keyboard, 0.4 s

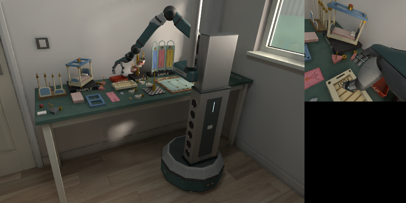R -257 548 1587, -19 93 -30, -85 0 52, 62, tips 15 8 124, 22 85 125, 4 85 125. Base. Camera 1479, 1 45 89, 100 -3 0

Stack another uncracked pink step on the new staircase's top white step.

B 29 0 -0.2
